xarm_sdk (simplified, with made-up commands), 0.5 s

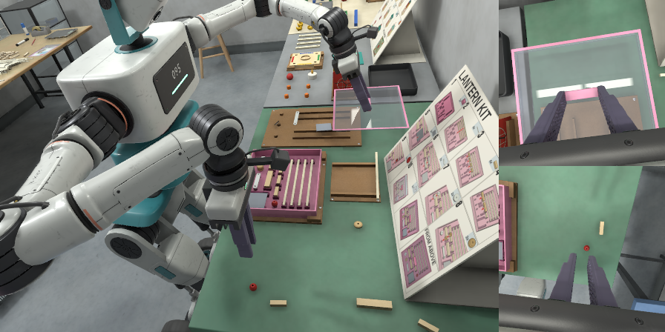R 366 -332 123, 0 0 -100, 2 -100 0, 20. L 591 260 77, 35 1 -94, 2 -100 0, 55. Base. Camera 548 -725 647, -27 74 -62, 96 22 -16
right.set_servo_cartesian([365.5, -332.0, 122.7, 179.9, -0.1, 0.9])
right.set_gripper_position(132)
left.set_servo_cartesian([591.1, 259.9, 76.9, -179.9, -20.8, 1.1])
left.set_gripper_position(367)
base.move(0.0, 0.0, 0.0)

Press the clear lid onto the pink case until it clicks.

right.set_servo_cartesian([365.4, -332.2, 122.7, 179.9, -0.2, 0.9])
left.set_servo_cartesian([483.2, 208.1, 76.2, -180.0, -20.2, 1.1])
left.set_gripper_position(317)
base.move(-0.2, 0.0, 0.0)
